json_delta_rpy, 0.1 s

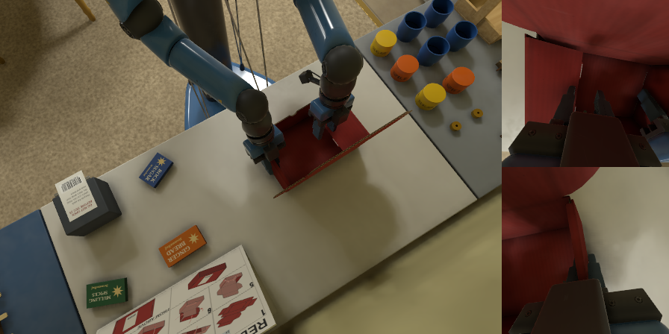R 502 -103 25, 45 0 -89, -1 -100 0, 13. L 501 63 78, 21 -8 -98, -2 -100 8, 37. Base. Camera 663 -248 804, -24 12 -96, 53 85 -3

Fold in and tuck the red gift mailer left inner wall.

{"right": {"grip": 0.09}, "left": {"position": {"x": 0.0, "y": 0.9, "z": -3.9}}}
